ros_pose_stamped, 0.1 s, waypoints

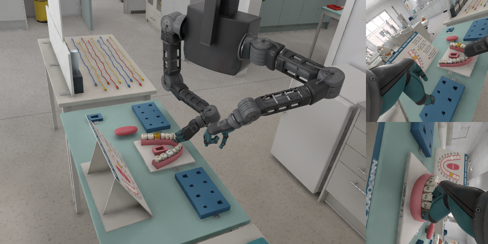R 273 -7 55, 15 -74 -65, 98 21 -1, 6, tips 16 31 124, 16 60 125, 6 44 65, -10 42 58. L 414 271 243, 1 -1 -100, -50 86 -1, 28, tips 15 -17 125, 15 -77 125, 7 -44 74, -10 -40 66. Base. Camera 1443 750 1082, -71 -44 -55, -58 81 9
right_pose: {position: {x: 0.2734, y: -0.0068, z: 0.0553}, orientation: {x: 0.568, y: 0.709, z: -0.268, w: 0.321}}
right_gripper: {position: 0.0062}
right_thumb: {thumb_x: 0.0158, thumb_y: 0.0310, thumb_z: 0.1242}
right_index: {index_x: 0.0155, index_y: 0.0602, index_z: 0.1254}
right_middle: {middle_x: 0.0062, middle_y: 0.0443, middle_z: 0.0653}
right_ring: {ring_x: -0.0099, ring_y: 0.0424, ring_z: 0.0582}
left_pose: {position: {x: 0.4140, y: 0.2714, z: 0.2433}, orientation: {x: -0.261, y: 0.965, z: -0.004, w: 0.003}}
left_gripper: {position: 0.0283}
left_thumb: {thumb_x: 0.0147, thumb_y: -0.0170, thumb_z: 0.1245}
left_index: {index_x: 0.0149, index_y: -0.0766, index_z: 0.1251}
left_middle: {middle_x: 0.0065, middle_y: -0.0439, middle_z: 0.0737}
left_ring: {ring_x: -0.0099, ring_y: -0.0405, ring_z: 0.0661}
base: {forward: 0.0000, left: 0.0000, turn_left: 0.000}

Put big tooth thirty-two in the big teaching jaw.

right_pose: {position: {x: 0.2734, y: -0.0066, z: 0.0553}, orientation: {x: 0.567, y: 0.708, z: -0.270, w: 0.324}}
right_gripper: {position: 0.0111}
right_thumb: {thumb_x: 0.0157, thumb_y: 0.0271, thumb_z: 0.1242}
right_index: {index_x: 0.0155, index_y: 0.0641, index_z: 0.1256}
right_middle: {middle_x: 0.0069, middle_y: 0.0443, middle_z: 0.0655}
right_ring: {ring_x: -0.0099, ring_y: 0.0423, ring_z: 0.0578}
left_pose: {position: {x: 0.4136, y: 0.2708, z: 0.2429}, orientation: {x: -0.256, y: 0.967, z: -0.003, w: 0.001}}
left_gripper: {position: 0.0280}
left_thumb: {thumb_x: 0.0148, thumb_y: -0.0168, thumb_z: 0.1245}
left_index: {index_x: 0.0150, index_y: -0.0767, index_z: 0.1250}
left_middle: {middle_x: 0.0065, middle_y: -0.0439, middle_z: 0.0738}
left_ring: {ring_x: -0.0098, ring_y: -0.0404, ring_z: 0.0656}
